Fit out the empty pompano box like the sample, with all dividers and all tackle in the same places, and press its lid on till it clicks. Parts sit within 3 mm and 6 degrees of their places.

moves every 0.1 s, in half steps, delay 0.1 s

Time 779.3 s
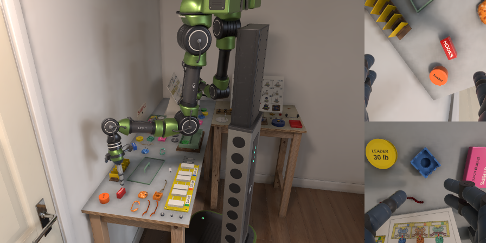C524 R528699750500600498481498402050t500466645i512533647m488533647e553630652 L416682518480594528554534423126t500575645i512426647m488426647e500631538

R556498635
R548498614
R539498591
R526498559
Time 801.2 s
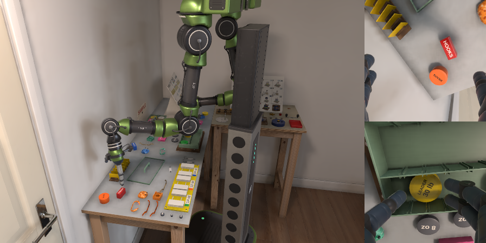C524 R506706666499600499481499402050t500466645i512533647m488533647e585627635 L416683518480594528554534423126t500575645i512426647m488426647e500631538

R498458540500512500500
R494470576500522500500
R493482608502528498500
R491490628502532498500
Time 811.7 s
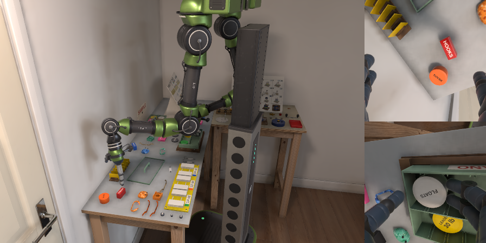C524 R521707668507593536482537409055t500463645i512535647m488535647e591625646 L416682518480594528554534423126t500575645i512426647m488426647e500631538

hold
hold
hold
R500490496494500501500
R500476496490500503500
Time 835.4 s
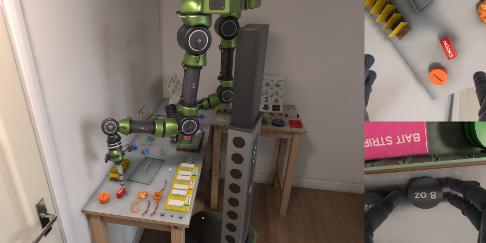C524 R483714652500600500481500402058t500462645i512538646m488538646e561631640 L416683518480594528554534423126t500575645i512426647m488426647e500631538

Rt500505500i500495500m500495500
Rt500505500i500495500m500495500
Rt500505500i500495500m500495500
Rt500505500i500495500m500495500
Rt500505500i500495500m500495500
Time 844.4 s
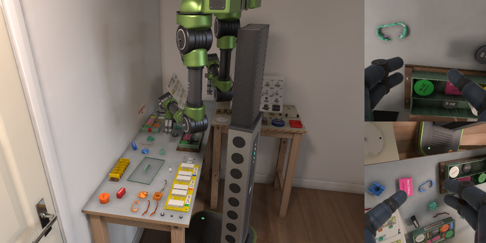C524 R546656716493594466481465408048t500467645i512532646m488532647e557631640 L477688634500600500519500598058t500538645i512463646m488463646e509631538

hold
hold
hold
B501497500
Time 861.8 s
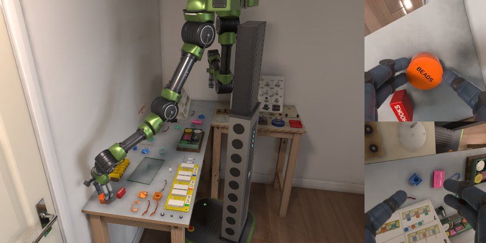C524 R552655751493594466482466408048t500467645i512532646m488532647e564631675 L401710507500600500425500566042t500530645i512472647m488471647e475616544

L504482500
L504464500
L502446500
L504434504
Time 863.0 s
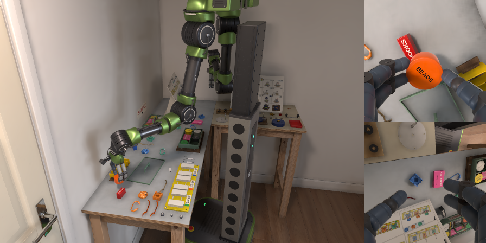C524 R553655751493594466482466408048t500467645i512532646m488532647e564631675 L419695528500600499438501578041t500529645i512472647m488471647e499629565

L594494616468526477500
L591490612453524469500
L582488603441522464500
L575486594436518463500
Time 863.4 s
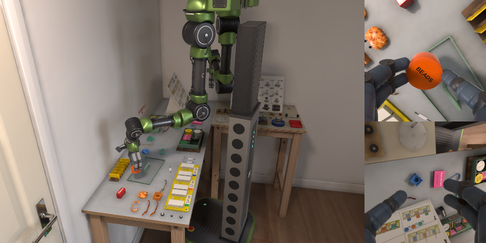C524 R553655751493594466482466408048t500467645i512532646m488532647e564631675 L436695547510598481452521585041t500529645i512472647m488471647e518631578

L571488590433518465500
L575490592437520469500
L584494599456522481500
L591496606481524494500
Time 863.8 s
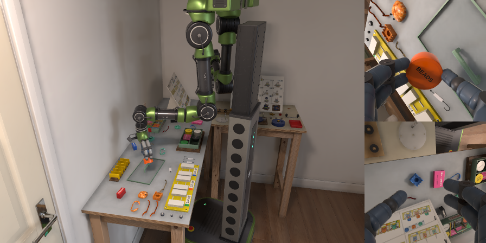C524 R553656751493594466482466408048t500467645i512532646m488532647e564631675 L450692563524578443470562572041t500529645i512472647m488471647e527631576

L597500607517524506500
L600504605547526513500
L602508603565524515500
L602510603573524514500
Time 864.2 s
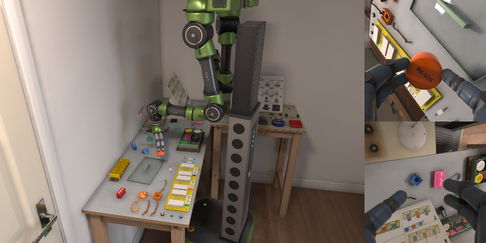C524 R553656751493594466482466408048t500467645i512532646m488532647e564631675 L466692581514579440480562576041t500529645i512472647m488471647e539627565

L600510605575524512500
L597510607571526510500
L597508611562526506500
L595508611550524503500
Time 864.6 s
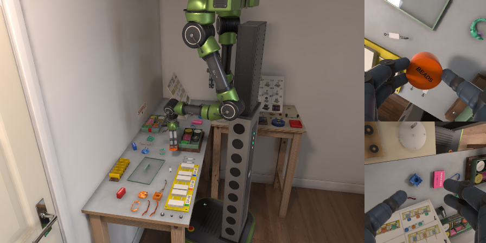C524 R553655751493594466482465408048t500467645i512532646m488532647e564631676 L483694600502597476491524597041t500529645i512472647m488471647e555618551

L588504602534522500500
L579502593520520498500
L573502588512520497500
L575502590506520497500
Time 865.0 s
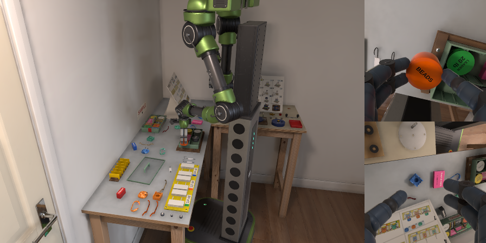C524 R553655751493594466482465408048t500467645i512532646m488532647e564631676 L499695617499600497505503600041t500529645i512472647m488471647e544615532

L575506588504520498500
L563512573502516498500
L547520551502512498500
L525514527
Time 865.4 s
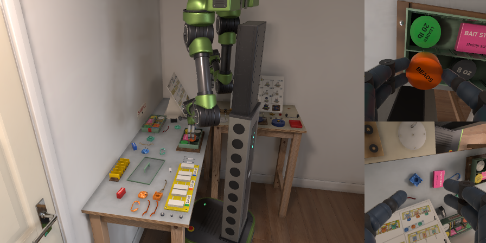C524 R553655751493594466482466408048t500467645i512532646m488532647e564631676 L511697632499600499517501599041t500529645i512472647m488471647e521620532

hold
L504502500
hold
hold
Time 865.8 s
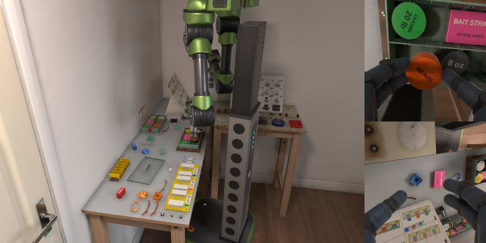C524 R553656751493594466482466408048t500467645i512532646m488532647e564631676 L515699635500600500520500598041t500529645i512472647m488471647e518622535

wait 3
L500500498
hold
hold
L498510496504500500500
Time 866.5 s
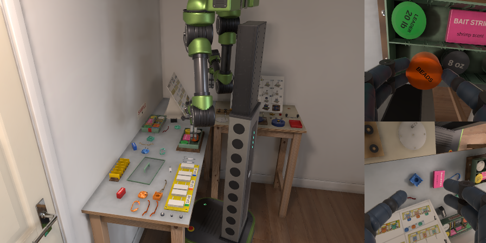C524 R553656751493594466482466408048t500467645i512532646m488532647e564631676 L515699635500600500520500598041t500529645i512472647m488471647e518622535

L496520496508500499500t500492499i500507498m500507498
L497530494512500499500t500493499i500506498
L499534494516500498500t500494500m500506499
L501532494516500498500t500494499i500505499m500505499
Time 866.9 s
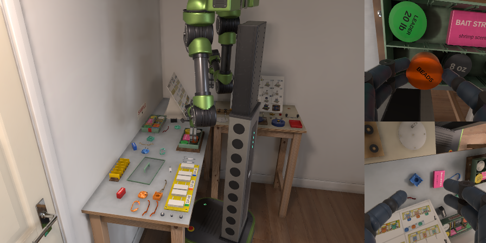C524 R553656751493594466482466408048t500467645i512532646m488532647e564631676 L514703635501600505520495598041t500530645i512472646m488472646e520621534

L500528496514500497500i500504499
L500518496510500499500t500494499m500504499
hold
Lt500495499
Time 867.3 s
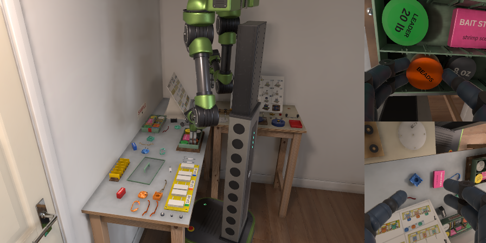C524 R553655751493594466482466408048t500467645i512532646m488532647e564631676 L514707634502599512520487597042t500530646i512472646m488471646e522620532

hold
L500500500
hold
Lt500497500i500502500m500502500
Lt500499500i500501500m500500501
Lt500502500i500498500m500498500
Lt500503500i500497500m500497500
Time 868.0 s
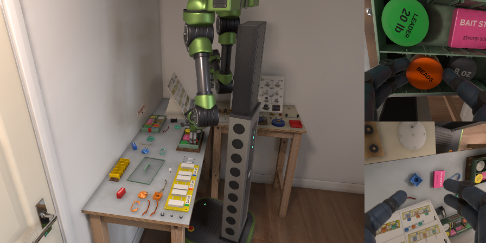C524 R553655751493594466482466408048t500467645i512532646m488532647e564631676 L514707634502599513520487597043t500531646i512471646m488471647e522620532

Lt500503500i500497500
hold
Li500498500
Lm500499500
L500494498
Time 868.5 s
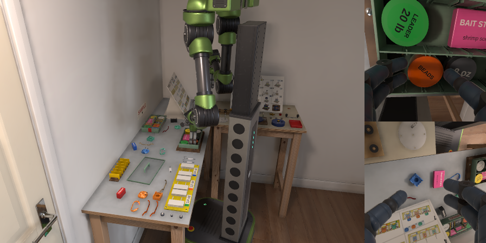C524 R553655751493594466482466408048t500467645i512532646m488532647e564631676 L514707634502599513520487597049t500534646i512468646m488468647e522620532

L500482498i500499500m500499500
L500468498
L502456500
L494456497498510500500
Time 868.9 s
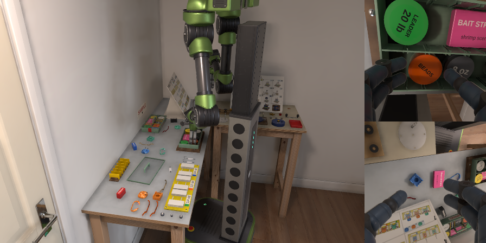C524 R553656751493594466482466408048t500467645i512532646m488532647e564631676 L514705634502599513520487597050t500534646i512467646m488467647e522619531

L480466496498528500500
L466476496498546500500
L456484499498560500500
L444488500500572500500
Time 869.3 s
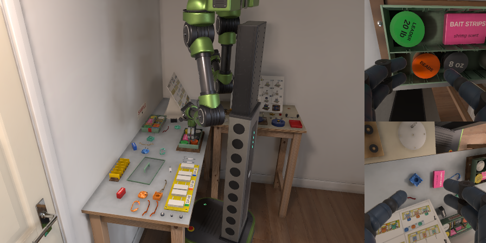C524 R553655751493594466482466408048t500467645i512532646m488532647e564631676 L512699634503599511529488595050t500534646i512467646m488467647e529619533

L436492497500580500500
L430494495498586502500
L430496495496586504500
L430496493493584507500
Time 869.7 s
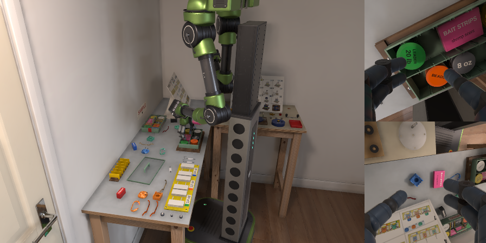C524 R553656751493594466482466408048t500467645i512532646m488532647e564631675 L501697634507599509570489570050t500534646i512467646m488467647e536625549

L434496493488582517500
L438494494487578527500
L442492494488576537500
L446490494491572543500
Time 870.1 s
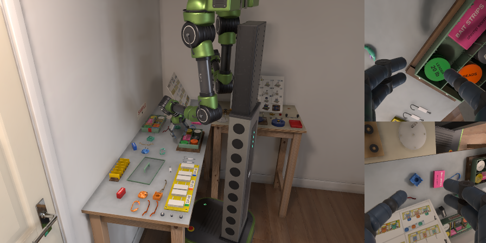C524 R553656751493594466482466408048t500467645i512532646m488532647e564631675 L489696633501600502596498528050t500534646i512467646m488467647e527629562

L447488492495572544500
L447490490500572542500
L443492490504574537500
L441494490509578531500
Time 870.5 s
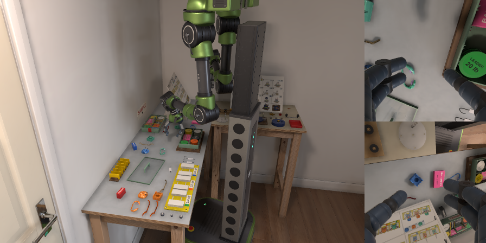C524 R553656751493594466482465408048t500467645i512532646m488532647e564631676 L479695632477597505596524485050t500534646i512467646m488467647e525630562

L437494489510580523500
L435496489508582517500
L433496489505584509500
L431498489500584504500
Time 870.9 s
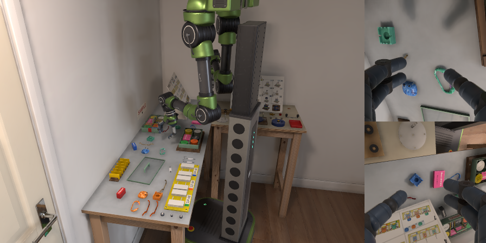C524 R553656751493594466482465408048t500467645i512532646m488532647e564631676 L467694631469592524574539445050t500534646i512467646m488467647e527629562

L431500491494584499500
L431502491490584497500
L430502493483582494500
L432502495475580493500
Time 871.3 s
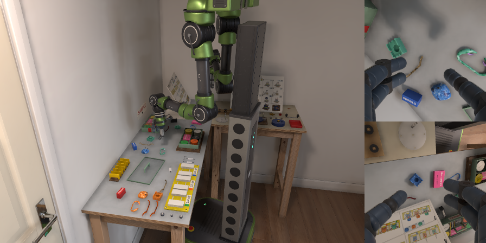C524 R553656751493594466482466408048t500467645i512532646m488532647e564631676 L456694631484592535538539416050t500534646i512467646m488467647e523631570

L436502497466576496500
L440504498462574500500
L442506498459574504500
L442506496461574508500
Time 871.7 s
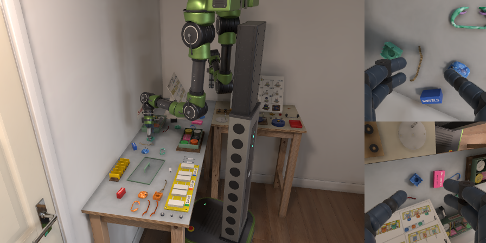C524 R553656751493594466482466408048t500467645i512532646m488532647e564631675 L444695630501598522495522403050t500534646i512467646m488467647e511631580

L440504496469576511500
L438502494479578510500
L434500493487582507500
L434500493495584506500
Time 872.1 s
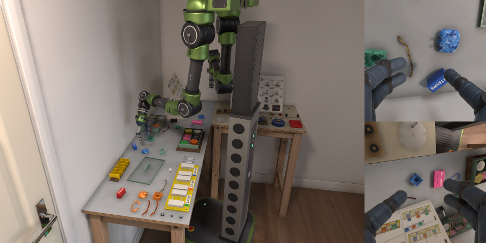C524 R553656751493594466482465408048t500467645i512532646m488532647e564631675 L433696629501600502451502413050t500534646i512467646m488467647e505630586

L434500493500582502500
L439498492502576500500
L452498493502558500500
hold
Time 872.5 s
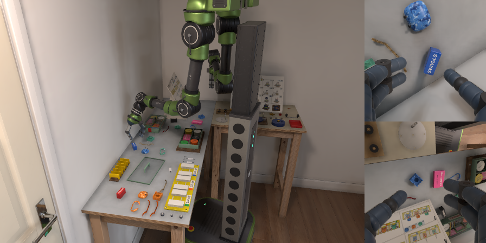C524 R553656751493594466482465408048t500467645i512532646m488532647e564631675 L422696629501600499415500447050t500534646i512467646m488467647e504630585

L490498497502512502500
hold
Lt500502499
Lt500503499
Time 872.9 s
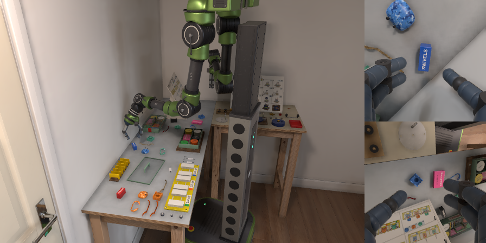C524 R553655751493594466482466408048t500467645i512532646m488532647e564631675 L419696628500600499409500459048t500532646i512467646m488467647e504630585

L498502502502502500500t500495500i500505500m500505500
L498518502
L500538504m500505500
L502558502t500496500i500505500m500505500
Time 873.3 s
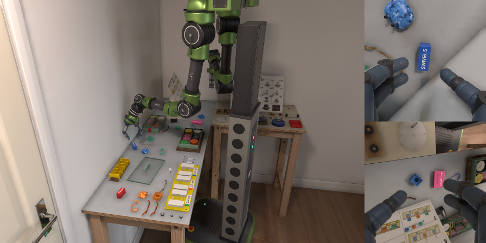C524 R553656751493594466482466408048t500467645i512532646m488532647e564631676 L419698628499600500408499460040t500528646i512471646m488471647e504630585

L502562500t500498500i500505500m500505500
L502556500t500497499i500502500m500502500
L502542498t500495498i500503499m500504499
L502524498t500501500i500501500m500501500
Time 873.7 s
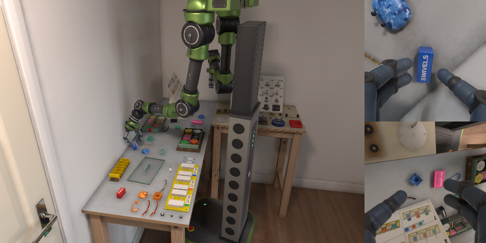C524 R553656751493594466482465408048t500467645i512532646m488532647e564631675 L419708629500600500408500460033t500524645i512475646m488475647e502630586

Lt500501500
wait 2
Lt500496500i500504500m500505500
hold
Li500504500m500505500
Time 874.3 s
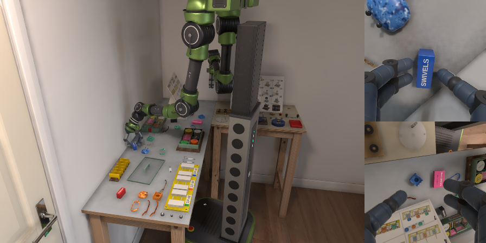C524 R553656751493594466482465408048t500467645i512532646m488532647e564631675 L419710629500600500408500460031t500524645i512476646m488476647e502630586

Lt500496500i500504500m500505500
Lt500496500i500504500m500505500
Li500504500m500505500
Lt500499500i500504500m500502500
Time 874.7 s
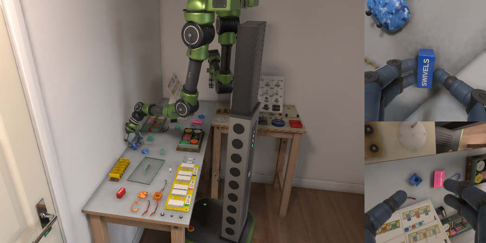C524 R553656751493594466482465408048t500467645i512532646m488532647e564631675 L419710629500600500408500460020t500519645i512481646m488482647e502630586

Lt500501500i500499500
Lt500496498i500502499m500504498
Lt500491497i500505498m500507497
L500496498t500489496i500508497m500508497
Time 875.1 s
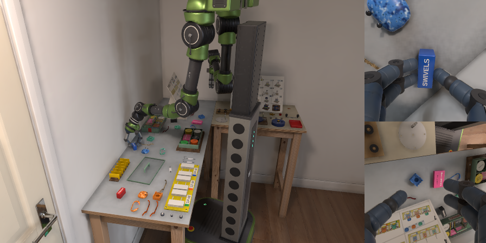C524 R553656751493594466482465408048t500467645i512532646m488532647e564631675 L419710629500600500408500460019t500519645i512482646m488484647e502630586

L500480498
L502462498
L502446498m500508497
L506438499502494500500
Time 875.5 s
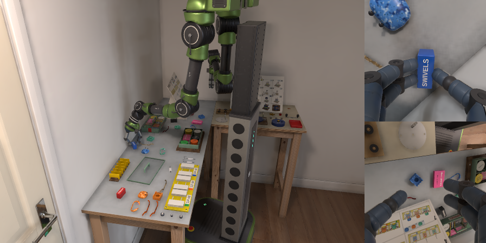C524 R553656751493594466482465408048t500467645i512532646m488532647e564631675 L418707629500600500408500460017t500517644i512483646m488484646e502630586

L518442498500470500500
L534452498500444500500
L551468497500424498500
L563482497500418498500
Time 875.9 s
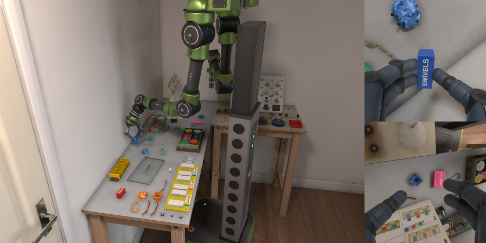C524 R553656751493594466482465408048t500467645i512532646m488532647e564631675 L420698629500600500413500451017t500517644i512483646m488484646e504630585

L567492497502416496500
L569496495507416495500
L567498495515418494500
L565498493523420490500
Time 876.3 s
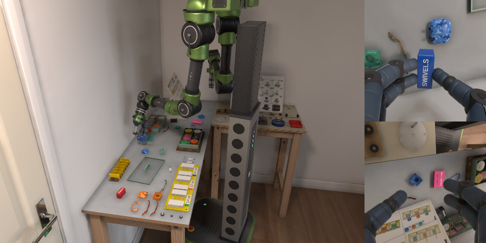C524 R553656751493594466482465408048t500467645i512532646m488532647e564631675 L432695628500600503451502413017t500517644i512483646m488484646e505631585

L563498491533424491500
L563496491539426494500
L565498491540426498500
L565498493536424502500
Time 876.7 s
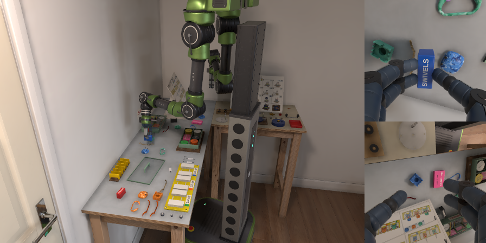C524 R553656751493594466482465408048t500467645i512532646m488532647e564631675 L443695627500598520495520402017t500517644i512483646m488484646e511631579

L569498495530422505500
L571498497521420506500
L573498498514418505500
L571498497506416503500
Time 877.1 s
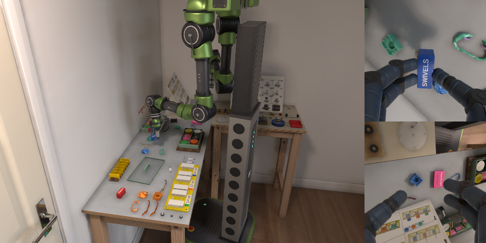C524 R553656751493594466482465408048t500467645i512532646m488532647e564631675 L454694627484592535538538416017t500517644i512483646m488484646e524631569

L571500497502416498500
L570500499498416496500
L568500499495418489500
L566500499494418483500
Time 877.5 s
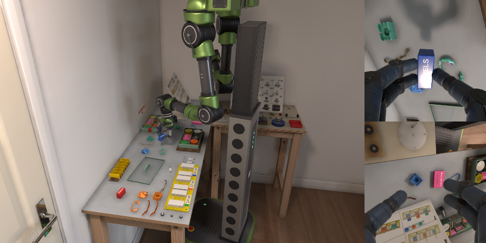C524 R553656751493594466482465408048t500467645i512532646m488532647e564631676 L466694627468592524574540446017t500517644i512483646m488484646e530629560

L564502499495420475500
L562502499495422471500
L561502498500424466500
L559502498502424462500
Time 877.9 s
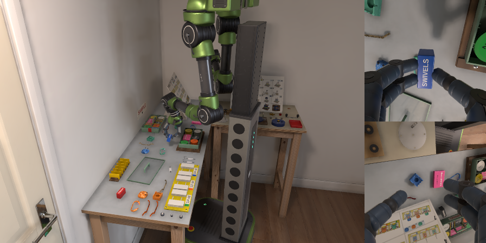C524 R553656751493594466482466408048t500467645i512532646m488532647e564631676 L478695626472596505595528486017t500517644i512483646m488484646e529628558

L559502496506424462500
L561502496510424467500
L563502497510422477500
L567500497508420485500
